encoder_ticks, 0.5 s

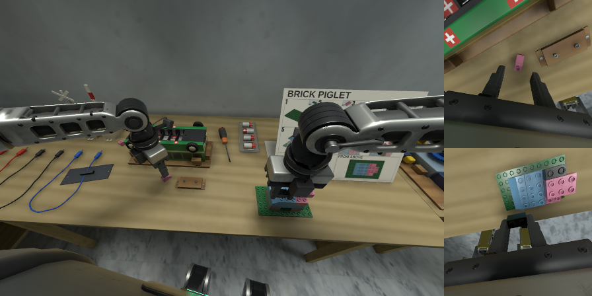R joints 101 34 -105 127 -88 77 81, 318 -92 119, 0 1 -100, 17 -99 -1, 31. L joints 76 69 -90 121 79 -82 22, 357 278 64, 0 0 -100, -52 -85 0, 46. Torso joints 413. Base. Head 12 46. Camera 118 17 466, 67 15 -72, 21 -98 0
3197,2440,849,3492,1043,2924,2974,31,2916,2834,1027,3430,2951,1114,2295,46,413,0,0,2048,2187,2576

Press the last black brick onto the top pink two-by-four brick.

3193,2610,822,3504,1022,2935,2814,21,2916,2834,1027,3430,2951,1113,2295,46,413,0,0,2048,2188,2576
